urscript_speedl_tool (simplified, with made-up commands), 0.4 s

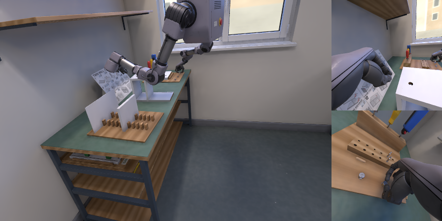R 90 585 1919, 0 100 0, -86 0 50, 2, tips 15 35 108, 22 59 108, 5 45 64, -12 42 57, -28 39 52. L -348 360 1377, 35 75 56, 40 42 -82, 0, tips 14 -38 123, 20 -48 125, 5 -50 124, -11 -51 122, -37 -88 109. Base. Camera 1417, -5 47 88, 99 11 0

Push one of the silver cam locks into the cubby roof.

right: speedl(in_tool([0.003, 0.005, 0.018, 0.00, 0.00, 0.00]), a=5)
right: rq_move(255)
right: set_thumb([0.000, 0.000, 0.000])
right: set_index([0.000, 0.000, 0.000])
right: set_middle([0.000, 0.000, 0.000])
right: set_ring([0.000, 0.000, 0.000])
right: set_little([0.000, 0.000, 0.000])
left: speedl(in_tool([0.000, 0.000, 0.000, 0.00, 0.00, 0.00]), a=5)
left: rq_move(255)
left: set_thumb([0.000, 0.000, 0.000])
left: set_index([0.000, 0.000, 0.000])
left: set_middle([0.000, 0.000, 0.000])
left: set_ring([0.000, 0.000, 0.000])
left: set_little([0.000, 0.000, 0.000])
set_base([0.000, 0.000, 0.000])
